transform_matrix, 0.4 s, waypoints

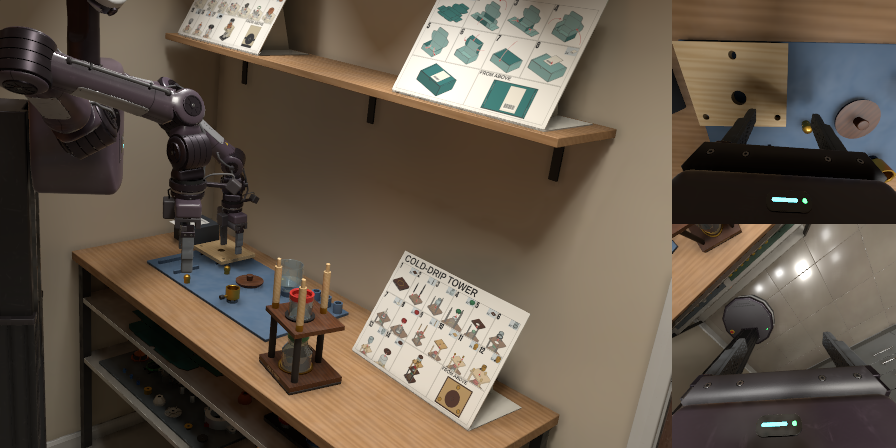R 269 -395 416, 0 0 -100, 0 -100 0, 110. L 461 495 80, 2 1 -100, 44 -90 0, 79. Base. Camera 191 -1807 997, 24 91 -33, 97 -22 10
right matrix: 1.000 -0.001 -0.002 0.269 -0.001 -1.000 0.001 -0.395 -0.002 -0.001 -1.000 0.416; gripper: 0.110
left matrix: 0.900 0.435 0.023 0.461 0.435 -0.900 0.006 0.495 0.023 0.004 -1.000 0.080; gripper: 0.079
base: 0.000 0.000 0.000

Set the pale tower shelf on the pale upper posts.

right matrix: 1.000 0.000 -0.002 0.269 0.000 -1.000 0.001 -0.394 -0.002 -0.001 -1.000 0.416
left matrix: 0.866 0.501 0.008 0.458 0.501 -0.866 0.000 0.530 0.007 0.004 -1.000 0.065
